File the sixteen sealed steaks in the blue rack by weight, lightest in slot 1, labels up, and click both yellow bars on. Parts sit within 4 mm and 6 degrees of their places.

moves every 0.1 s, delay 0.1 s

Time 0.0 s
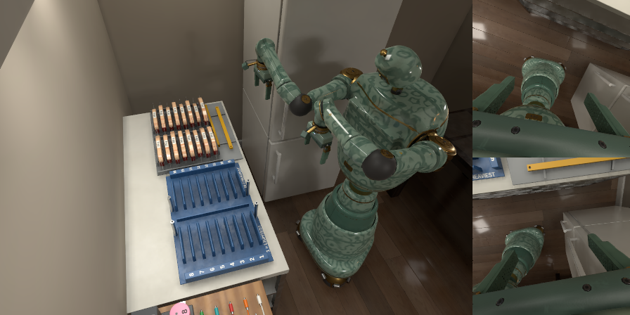C546 R528710557501600500462500593110e563687503 L579724471500600499463501593110e605667404

hold
B501500501
B504499503
R500500500 L500500500 B508497505
B511496508
B515495510
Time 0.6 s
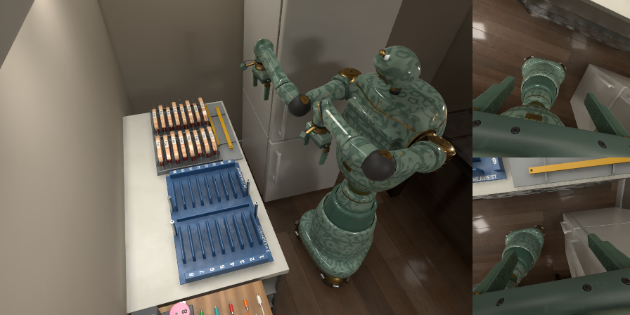C546 R525710556501600500461500592110e561687502 L577724470500600499462501593110e603667403

B518494512
B520493514
B522493516
B523493516
B524492517
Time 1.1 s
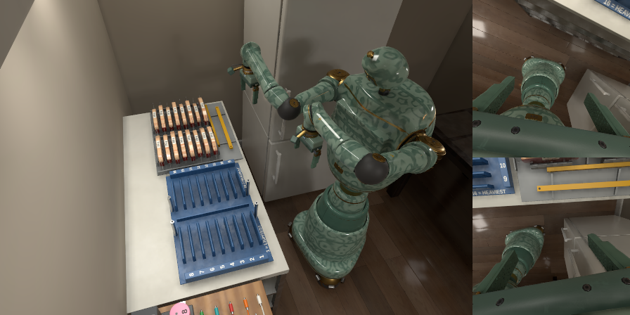C546 R511710548501600500456500590110e551687496 L567724465500600499457501590110e598667399

B525492517
B525492517
B523492516
R501499500 B521493515
B519494514
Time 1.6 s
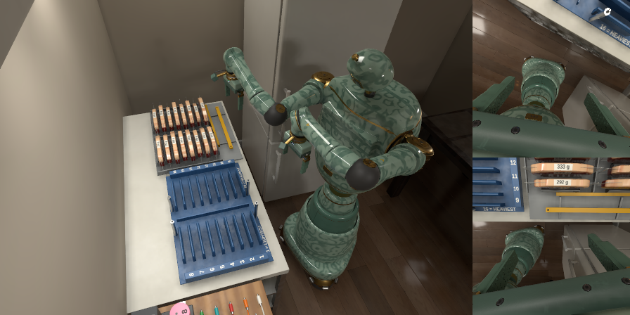C546 R494710537501600500451500587110e537687488 L555725458500600500452501588110e590667394

B517494512
B514495510
B511496507
B507498505
hold
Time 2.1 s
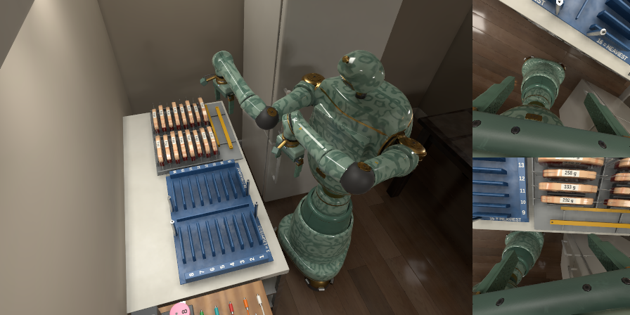C546 R484710530501600500447500585110e529687482 L548725453500600500448501586110e586668391

B502497501
B505492501
B509485503
B513479505
B517473506
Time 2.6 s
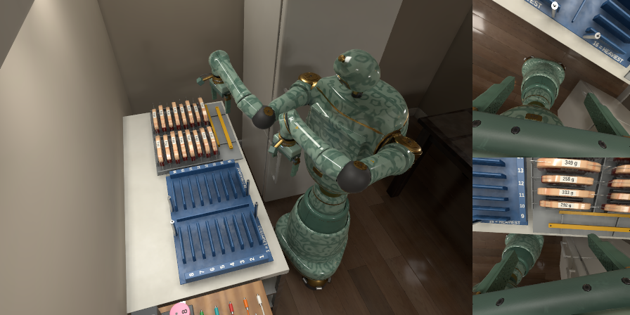C546 R479710530501600500447500585110e524687483 L544724455500600500448500585110e582667392

B519469507
B521466508
B523464508
B524463508
B524462509
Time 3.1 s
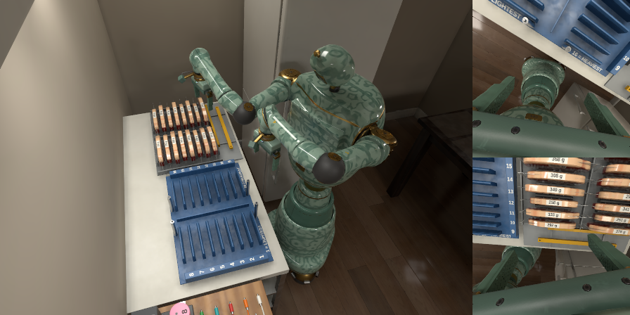C546 R459710536501600500444500583110e506687489 L526724462500600499445501584110e567667400

B523464508
B521467508
B518471507
B516475505
B513480504
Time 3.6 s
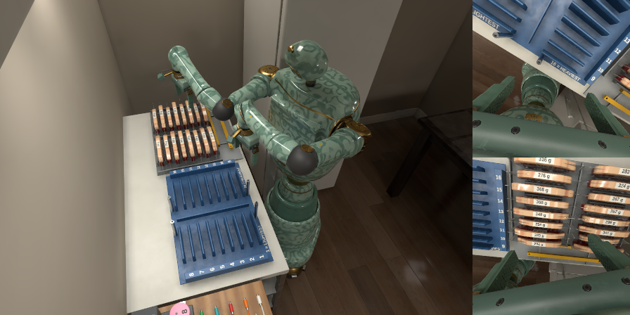C546 R438710540501600500442500581110e486687495 L507725469500600499443501582110e549667408

L501499500 B508486503
B504493502
hold
hold
hold
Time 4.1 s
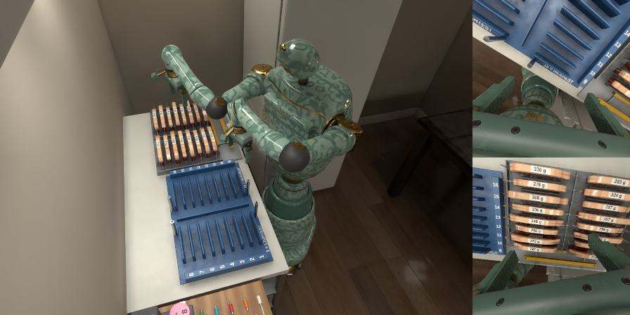C546 R432710541501600500441500581110e479687497 L502724470500600499442501581110e543667411

hold
hold
hold
hold
hold
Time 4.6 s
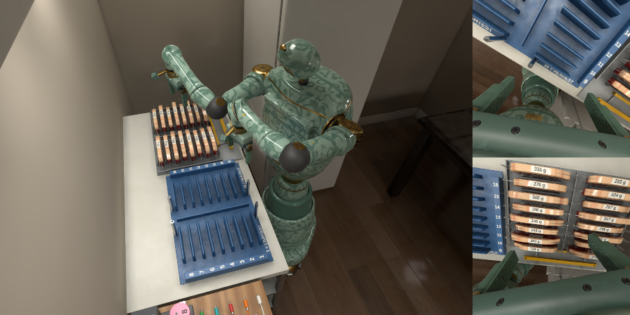C546 R432710541501600500441500581110e479687497 L502724470500600499442501581110e543667411

R500499503501501500500
R501498506503502500500
R501497510504503499500
R502495513506504499500
R502493517508505499500
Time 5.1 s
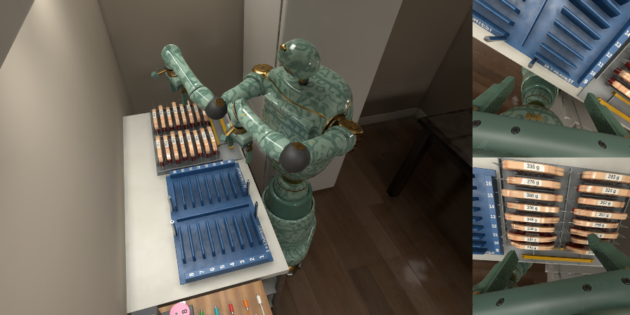C546 R432709545502600505444497583110e478688498 L502724470500600499442501581110e543667411

R503492521510507499500
R504490523512508499500
R505487526514509499500
R507484527516510499500
R509481528518511498500e491514511
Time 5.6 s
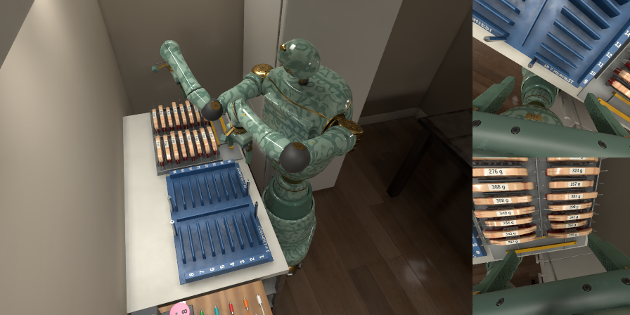C546 R434703557505596527457478587110e474693502 L502724470500600499442501581110e543667411

R511478528520513498500e491514512
R513474527523514499500e490516514
R515470525525514499500e489520517
R516466521527515499500e489520519
R518463515529517499500e490521520
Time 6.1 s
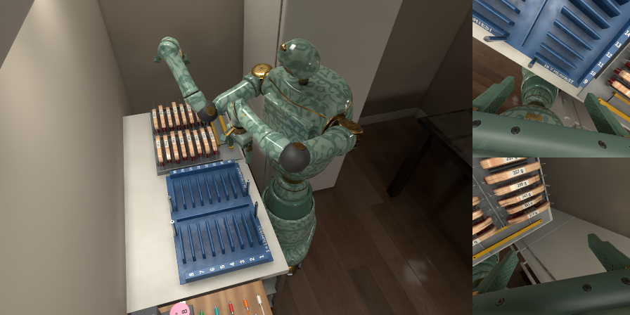C546 R440689572518576562478442578110e468701510 L502724470500600500442501581110e543667411

R520461508532518499500e491523522
R521459499535518499500
R521459488536518500500
R522461477539518501500
R520465465542518501500e496526531
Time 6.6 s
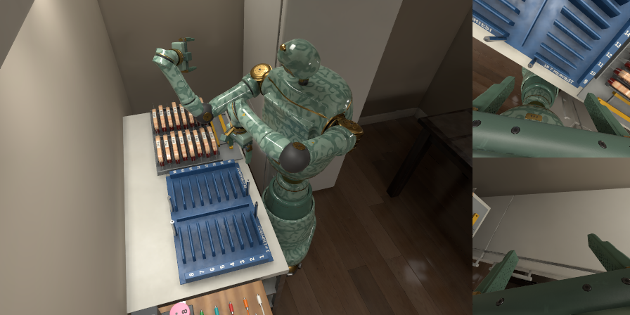C546 R451667571543527586499405530110e463714522 L502724470500600499442501581110e543667411

R518473453544518502500
R519483444547518503500
R520495443548518505500
R521506451545518508500
R521514463540517510500e497505560
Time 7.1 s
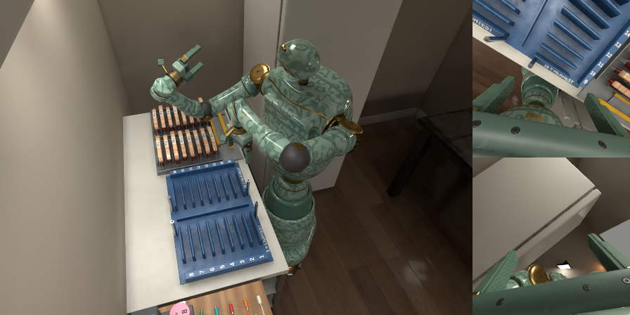C546 R462658543570464562504416446110e460727543 L502724470500600500442501581110e543667411

R520520469538516510500e499497564
R514522473541511507500e502492563
R500512475549499497500e504488557
R481494474553486482500e504486543
R463482471551478469500e503487529
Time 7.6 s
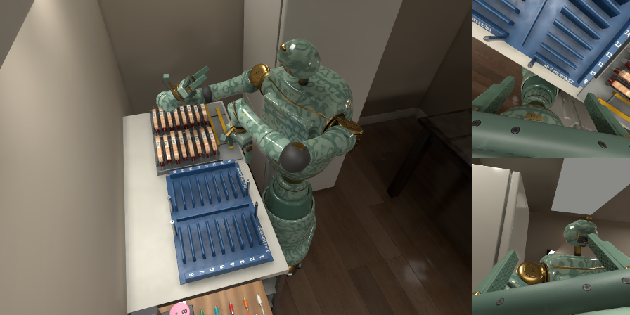C546 R467665527578439512504485401110e460726575 L502724470500600500442501581110e543668411

R451484465547474462500e502489520
R445495459544473458500e502490517
R444507457542474456500e503488519
R452515459540475457500e504482524
R470513468537476462500e505472530
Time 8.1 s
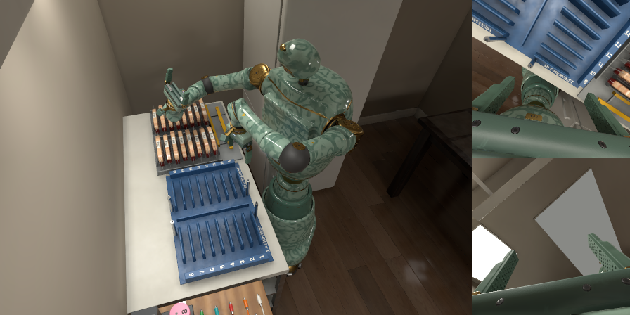C546 R440664505522409466564540435110e461719587 L502724470500600499442501581110e543667411

R492504479535478467500e510461540
R510498490534482470500e518454547
R517502497533486471500e525456546
R511511498530493472500e525465536
R495516493525501476500
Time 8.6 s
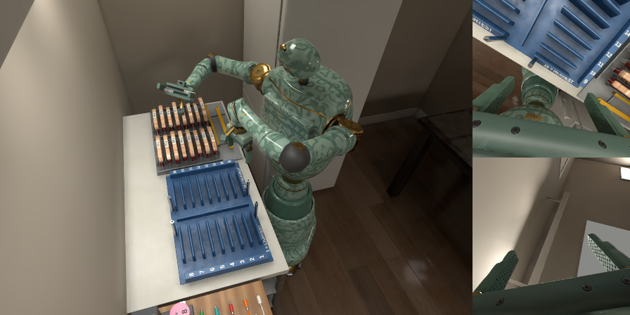C546 R439668497496444417597516484110e468699607 L502724470500600499442501581110e543667411

R480518486522507482500
R473520483521509488500
R474521484521508492500
R478521486521507494500
R483521489521505494500
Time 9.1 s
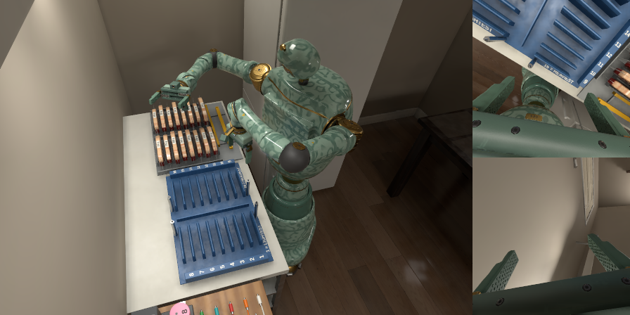C546 R428679489474486404597498474110e469695610 L502724470500600499442501581110e543667411

R489521491522503494500e489502486
R495521493522500494500e489503486
R500521497521499493500e490501486
R505518499520497493500e491500488
R510516501520495493500e490499485
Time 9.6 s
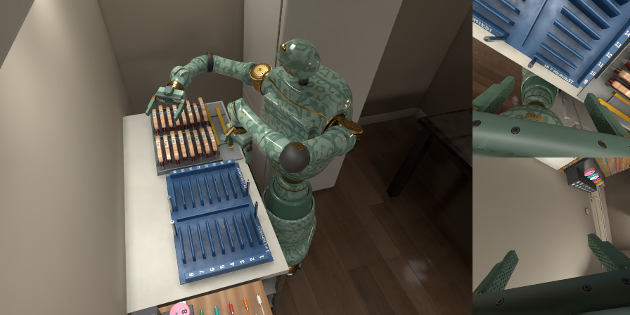C546 R424691486473528408596499472110e464696602 L502724470500600499442501581110e543667411

R515515503519493493500e491499486
R517512505518492492500e492497487
R520510507517491492500e492497487
R524507508516490492500e492497486
R525504510515490492500e493497487
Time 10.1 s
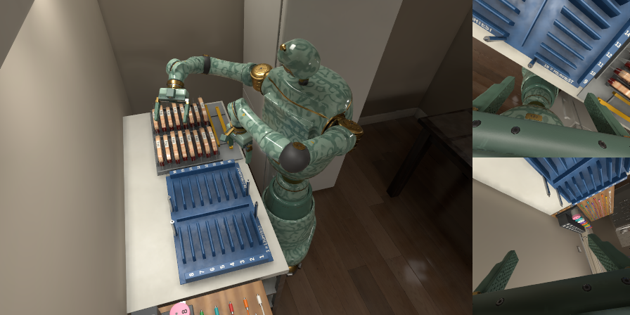C546 R434698488493560420599493486110e459695595 L502724470500600499442501581110e543667411

R525502511514489493500e494496488
R525502513514488493500e494496488
R523503515514488494500e495495490
R517509519515489498500e497494494
R506520524518489503500e498493496
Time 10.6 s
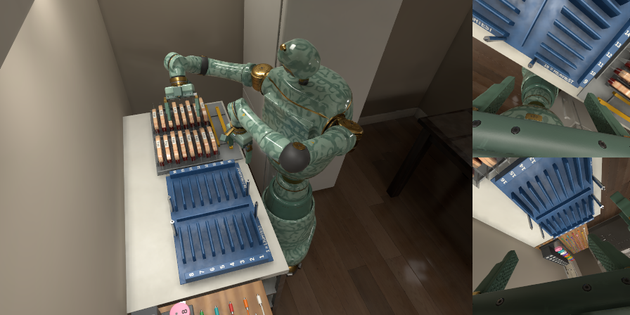C546 R446700496516579440599483504110e456693589 L502724470500600499442501581110e543667411

R496529528520490507500e500491500
R488531528518493509500
R486529528516494509500
R487526528515495508500
R488523527514495507500
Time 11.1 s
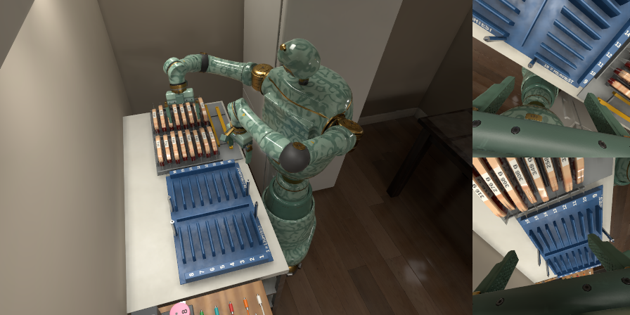C546 R442715511510595471599494516110e457689590 L502724470500600499442501581110e543667411

R489518524512495506500
R492516522511496505500
R494513520509497504500
R495511518508497503500
R495509515507497502500
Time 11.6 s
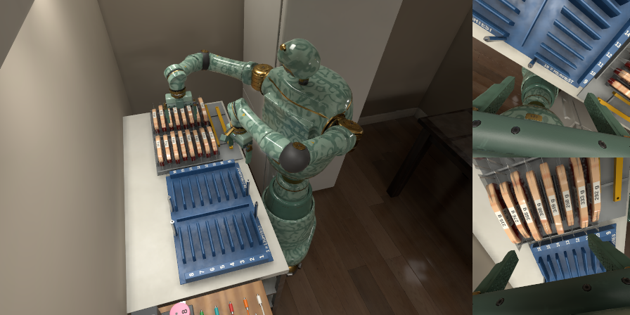C546 R436725523502600491597500523110e458688594 L502724470500600499442501581110e543667411

R497507512506498501500
R498504509504498501500
R499502506503499501500
R500501503
hold
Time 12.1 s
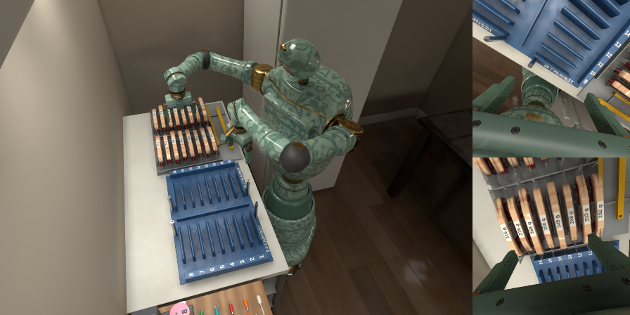C546 R435728528500600500596500527110e459688595 L502724470500600499442501581110e543667411

hold
R499500506500500500460 L505500494
R497500514500500500460 L511500486
R495499524500500500460 L519499474
R492499533500500500460 L526499465
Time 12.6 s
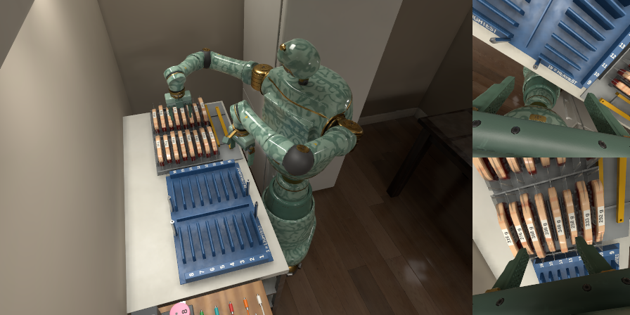C546 R433728533500600500596500527065e460688597 L505724466500600500442500582110e546667408

R491499539500500500461 L529500460e537507468
R490499542 L530500459
R489500544 L531500458
R490500544 L531500458
R490499543 L531499457
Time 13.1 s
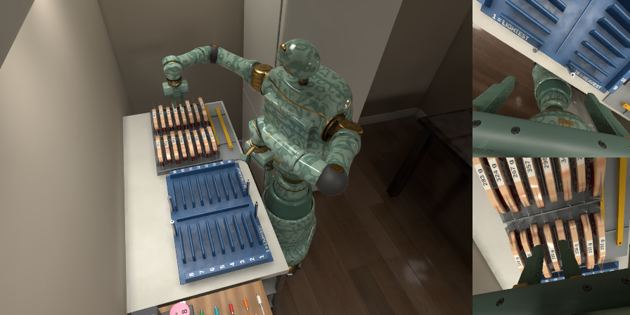C546 R427728555500600500596500527026e469688610 L521724444500600500442500581110e568670391

R490499543 L531499457
R489500543 L531500457e554513486
R489500542 L531500458e553514491
R491499537 L528500461e547512496
R493499532 L525500466
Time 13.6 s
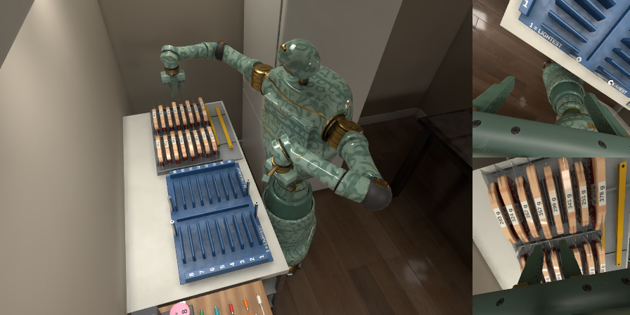C546 R421728579500600499596500527026e478689618 L538724421500600500442500581110e598676383

R495500522 L518500475
R497500513 L511500484
R498500506 L505500492
hold
hold
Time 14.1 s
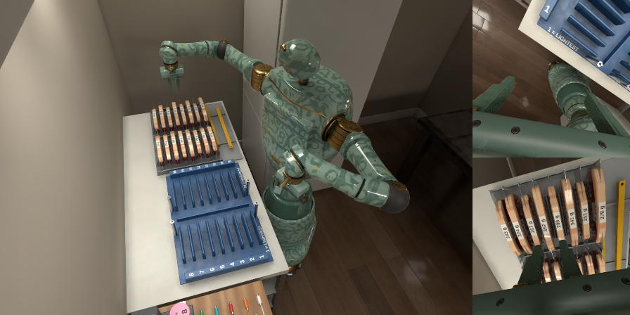C546 R418728587500600500596500527026e481689621 L545724412500600500442500582110e612680384

hold
R506495501
R513490504
R528490508e520503514
R541494512500499499500e531506519
R548499514e538508520
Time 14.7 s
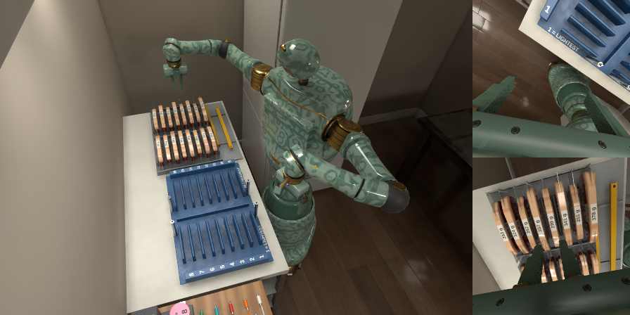C546 R425725589500600500596500527026e486689624 L545724411500600500442500581110e612680384

R549505514e543505519
R543514512e543504516
R535524510e537508511
R521537506e525514506
R507546502e512516502
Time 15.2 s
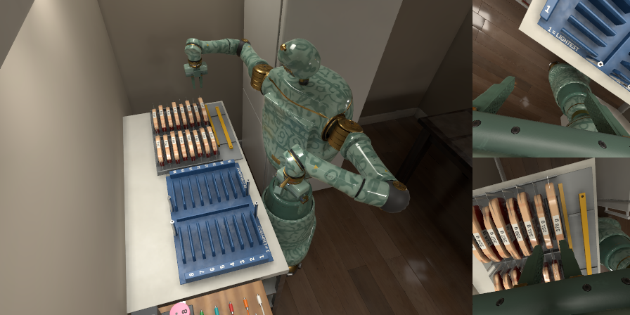C546 R448731597500600500596500527026e507694634 L546724412500600500442500581110e612680384

R501546500e506512501
R500541500e504511500 Le500501499
R501529500e502509499
R501517500e501506499
R500508500
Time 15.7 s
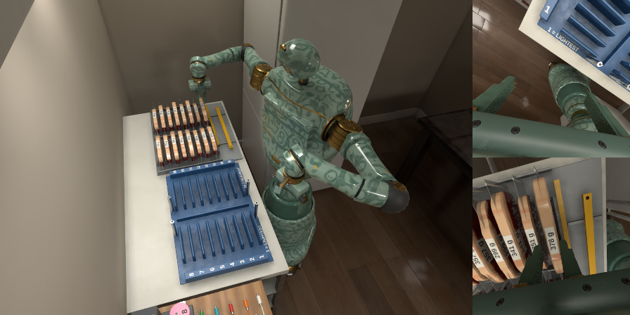C546 R450753597501600500596499527026e512700634 L545724412500600500442500581110e612680384

hold
hold
hold
hold
R501505500
R502511501
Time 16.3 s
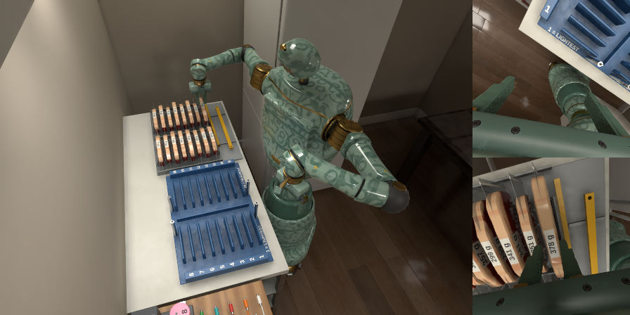C546 R450755597501600500596499527026e512701634 L545724412500600500442500581110e612680384

R501517501
R500520500
R500516500
R501509500
R501504500e500504499
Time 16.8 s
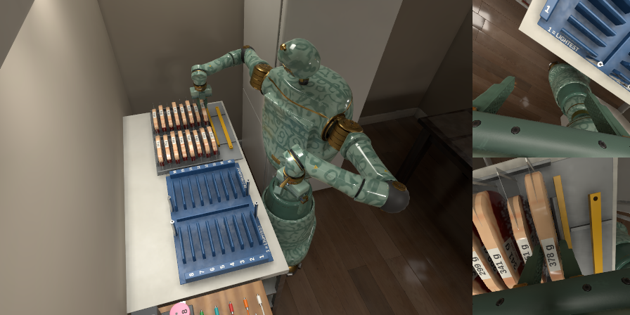C546 R451764597501600500596499527026e512702634 L545724412500600500442500582110e612680384

Re500505499
hold
R500499500500500500492
hold
R500498500
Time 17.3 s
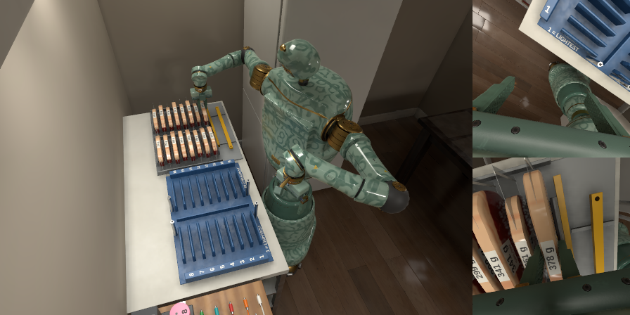C546 R451765597501600500596499527021e512704634 L545724411500600500442500581110e612680384

R500491500
R500481500500500500495
R501467499
R501454499e498490501
R500451496
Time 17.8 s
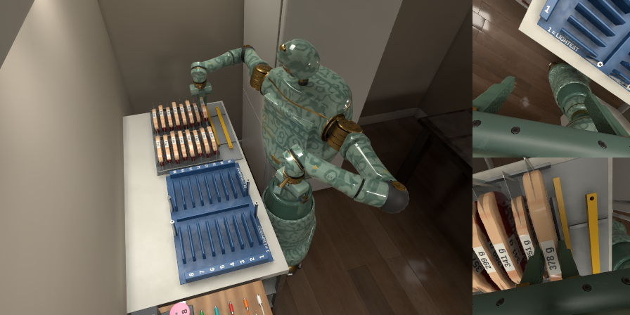C546 R451757597501600500596499527022e512701634 L545724412500600500442500581110e612680384

R499455490
R497466476
R495477461
R493487451e460497488
R493494448
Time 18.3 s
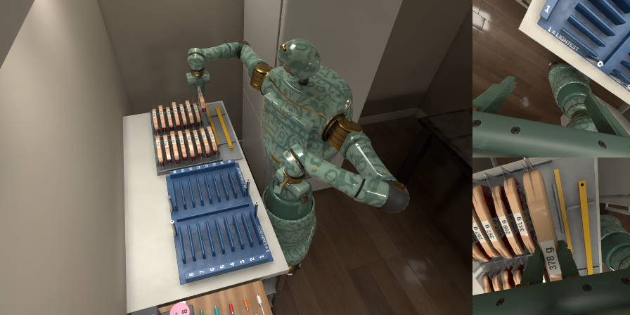C546 R450737587501600500596499527022e503695632 L545724412500600500442500581110e612680384

R493497448
R494498449
R494499448
R493499447
R493499448e461486466
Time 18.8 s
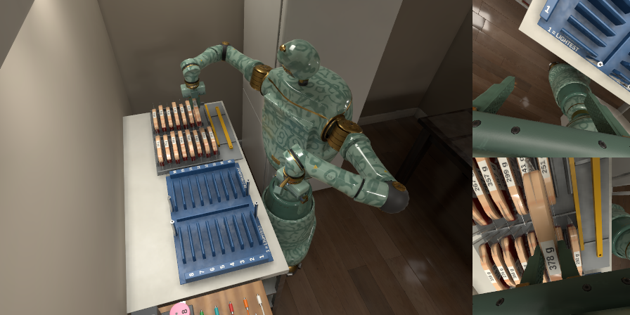C546 R446736558501600501596499527022e480691620 L545724412500600500442501582110e612680384

R493498448e463485464
R493498447e466486459
R493499447
R493498447
R493498448
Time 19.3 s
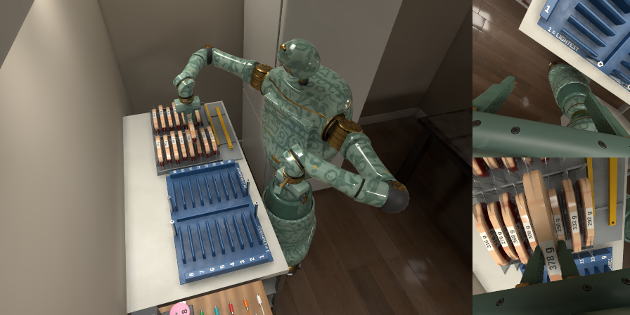C546 R443736528501600501596498527022e461684598 L545724412500600500442500581110e612680384

R493498447
R492498447
R492499448
R493499448
R493498447
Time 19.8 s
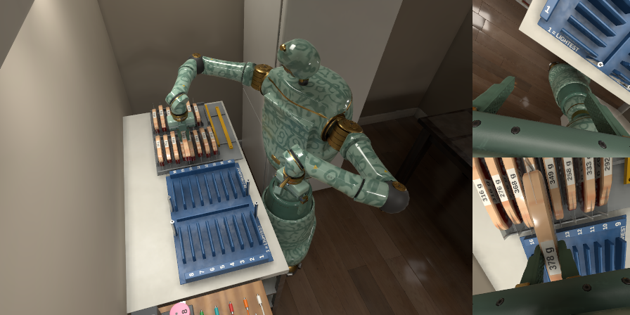C546 R440736499502600501596498527022e451682570 L545724411500600500442501581110e612680384

R493498447
R492498448
R492500449
R492505450
R493513455
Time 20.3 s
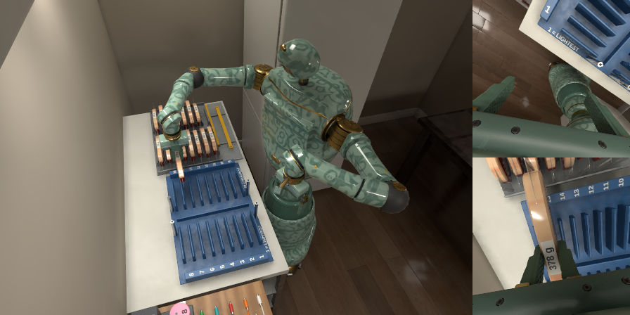C546 R437736470502600501596498527022e452681540 L545724411500600500442501581110e612680384

R495523468
R496528483
R497524494
R498516500
R499507501
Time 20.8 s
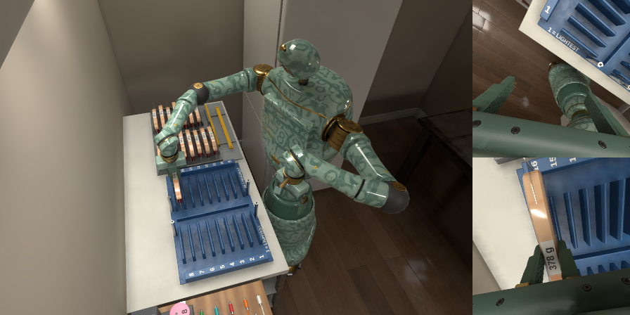C546 R435749455502600500596498527022e458689523 L545724411500600500442500582110e612680384

hold
hold
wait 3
R500497501
hold
hold
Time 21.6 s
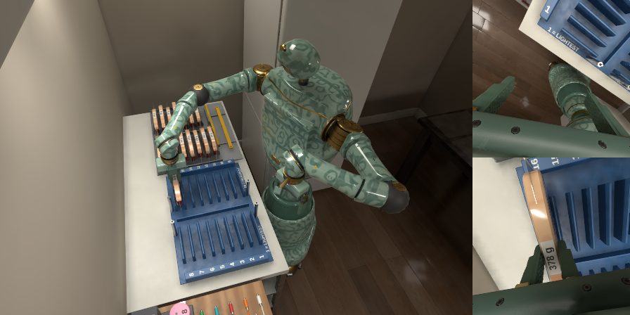C546 R435751455501600500596499527022e458690523 L545724411500600500442500581110e612680384

hold
R500504501
R500510502500501500500
R500518502
R500524501
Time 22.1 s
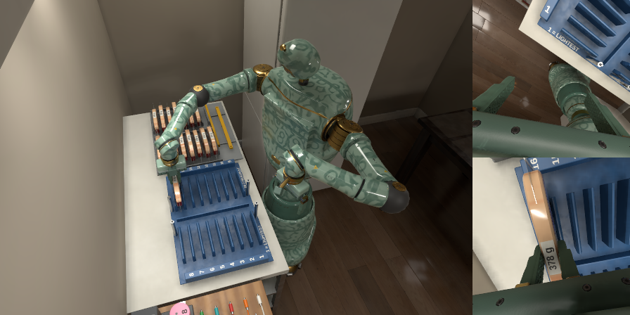C546 R435754455501600500596499526022e458691523 L545724411500600500442500581110e612680384

R500523500
R501519500
R501512500
R500506501
R500502501
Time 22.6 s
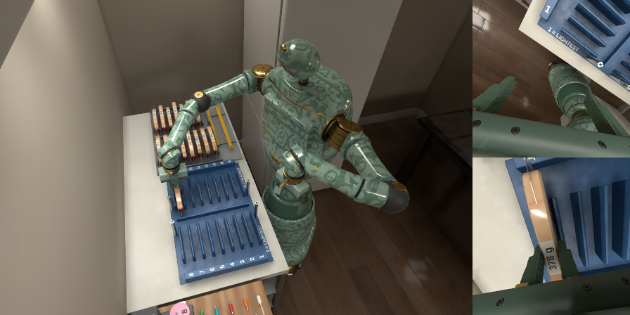C546 R434765455501600500596499526022e459698522 L545724411500600500442500581110e612680384

hold
hold
R501500500500500500510
R501500500500500500504
hold
hold
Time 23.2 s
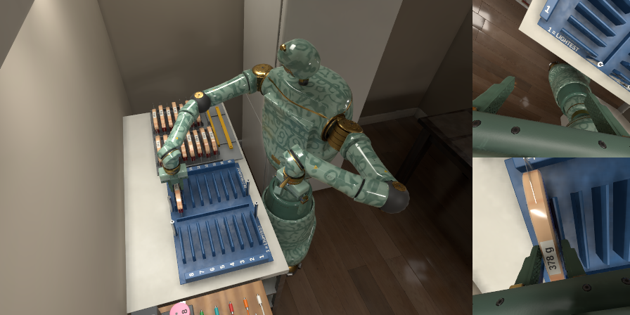C546 R434766455501600500596499526026e459698522 L545724411500600500442500581110e612680384

R500496501
R500489501
R500477502
R500466503
R499464512
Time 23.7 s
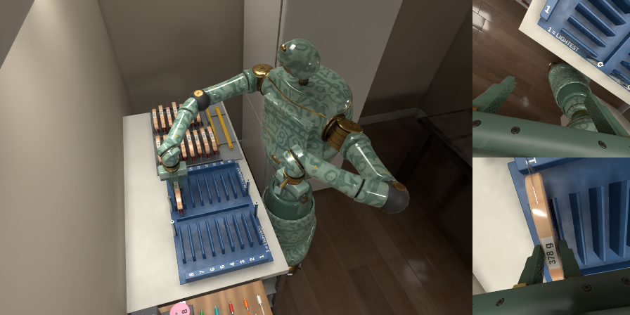C546 R434761456501600500596499526026e458695523 L545724411500600500442500581110e612680384

R496470526
R494479538
R493489546
R492495550
R492498550
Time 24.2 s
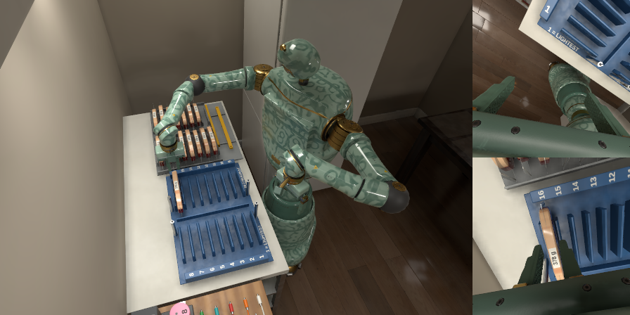C546 R431747471501600500596500526026e452686540 L545724411500600500442500582110e612680384

R492499550
R492500551
R492500550
R492500550
R492501550
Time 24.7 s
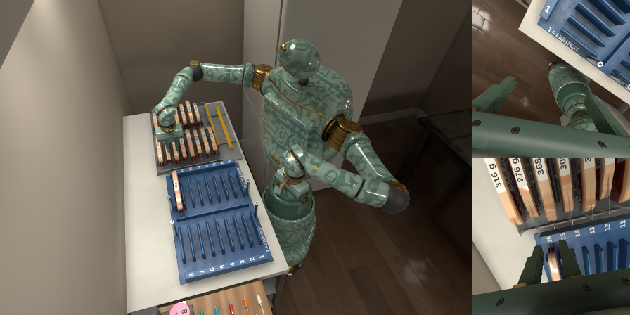C546 R426746498501600500596499526026e450685566 L545724412500600500442500581110e612680384

R491503550
R492509545
R494518537
R497521524
R499517511
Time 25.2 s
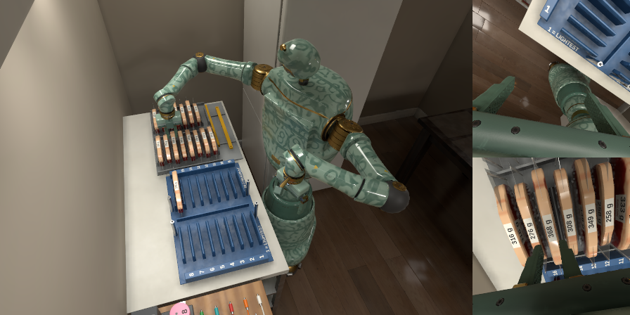C546 R421751523501600500596499526026e455687586 L545724412500600500442500581110e612680384

R500510503
R500504501
hold
hold
hold
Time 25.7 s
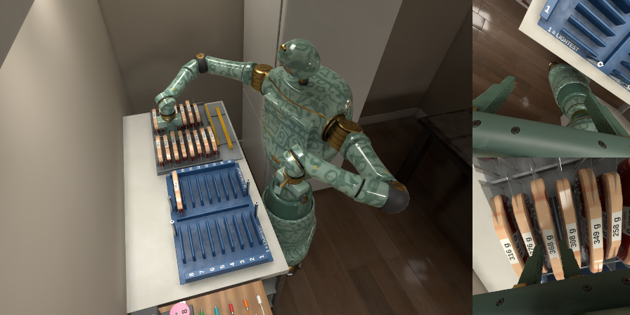C546 R421756526501600500596499526026e456689588 L545724411500600500442500582110e612680384

hold
hold
R500500499
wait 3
R501505500
R501511500
R501517500
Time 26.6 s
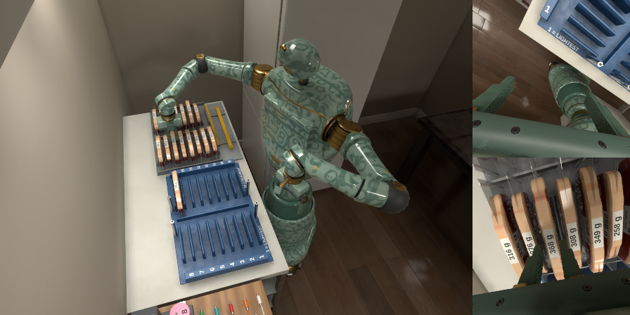C546 R421757526501600500596499526026e456690588 L545724412500600500442500582110e612680384

R501520500
R500516500
R500510501
hold
hold
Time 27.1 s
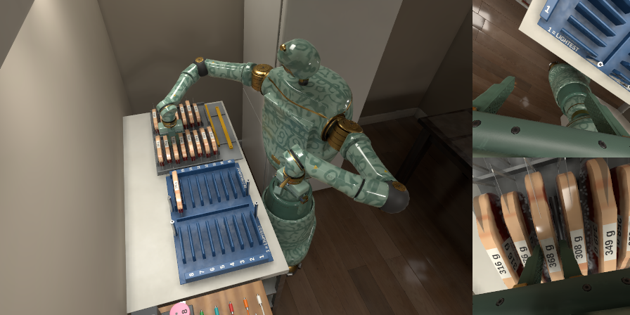C546 R421766526501600500596499526026e455693587 L545724411500600500442500581110e612680384

hold
R500500500500500500492
hold
hold
hold
